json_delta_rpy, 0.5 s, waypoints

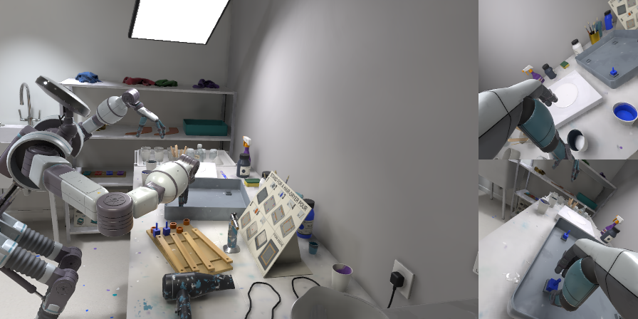R 675 -139 860, -2 2 -100, 21 98 1, 40, tips 21 28 153, 29 88 154, 6 88 154. L 564 463 1046, 0 1 -100, -99 17 0, 119, tips 21 14 152, 30 -130 154, 6 -130 154. Base. Camera 422 -1787 1560, 29 92 -27, 96 -28 8

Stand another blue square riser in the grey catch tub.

{"right": {"position": {"x": -0.8, "y": -0.3, "z": 47.1}, "rotation": {"roll": -0.1, "pitch": 0.1, "yaw": 0.0}, "thumb": {"thumb_x": 0.1, "thumb_y": 0.1, "thumb_z": 0.0}, "index": {"index_x": 0.0, "index_y": 0.3, "index_z": 0.0}, "middle": {"middle_x": 0.0, "middle_y": 0.4, "middle_z": 0.0}}, "left": {"position": {"x": -0.4, "y": 0.2, "z": 0.3}}, "base": {"forward": 0.0, "left": 0.4, "turn_left": 0.0}}
